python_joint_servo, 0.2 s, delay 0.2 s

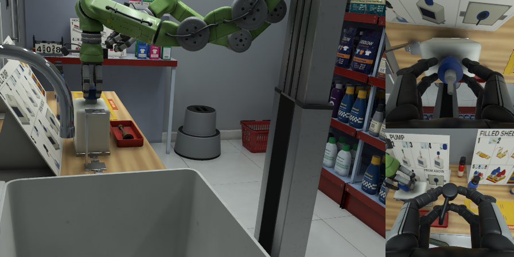R joints -5 -39 73 86 164 82 -122, 569 -126 306, 74 18 -64, 24 -97 0, 23, tips 19 -19 146, 18 20 146, -18 5 141, -18 -5 141. L joints -11 36 16 54 130 135 -120, 629 93 189, 0 0 -100, 16 -99 0, 45, tips 19 31 146, 18 -30 146, -18 -31 146, -18 30 146. Torso joints 837. Base. Camera 538 1360 490, -18 -94 -31, -98 16 8
right.servo_j([-0.085, -0.689, 1.272, 1.493, 2.859, 1.435, -2.130])
right.gripper.move(0.023)
right.move_thumb(0.019, -0.019, 0.146)
right.move_index(0.018, 0.020, 0.146)
right.move_middle(-0.018, 0.005, 0.141)
right.move_ring(-0.018, -0.005, 0.141)
left.servo_j([-0.190, 0.622, 0.283, 0.949, 2.265, 2.348, -2.098])
left.gripper.move(0.045)
left.move_thumb(0.019, 0.031, 0.146)
left.move_index(0.018, -0.030, 0.146)
left.move_middle(-0.018, -0.031, 0.146)
left.move_ring(-0.018, 0.030, 0.146)
torso.move(0.837)
base.move(0.000, 0.000, 0.000)

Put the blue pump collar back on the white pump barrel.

right.gripper.move(0.008)
right.move_thumb(0.019, 0.018, 0.124)
right.move_index(0.017, -0.028, 0.115)
right.move_middle(-0.018, -0.026, 0.119)
right.move_ring(-0.018, 0.026, 0.119)
left.servo_j([-0.190, 0.662, 0.194, 1.009, 2.246, 2.378, -1.208])
left.move_index(0.018, -0.031, 0.146)
left.move_ring(-0.018, 0.031, 0.146)
